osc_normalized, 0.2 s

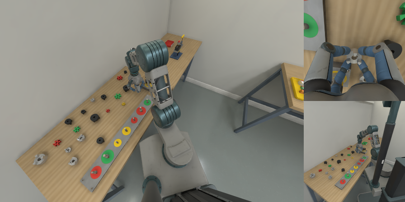R 576 149 48, 0 0 -100, 98 20 0, 34, tips 0 -27 156, 26 0 156, 0 26 156, -26 0 156. Base. Head -12 56. Camera 10 148 688, 54 -12 -83, -21 -98 0

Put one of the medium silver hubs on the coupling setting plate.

[-0.060, -0.029, 0.168, 0.001, -0.003, 0.320, 0.77, 0.000, 0.000, 0.000, 0.000, 0.000, 0.000, 0.000, 0.000, 0.000, 0.000, 0.000, 0.000, 0.000, 0.000, 0.000, 0.000, 0.000]
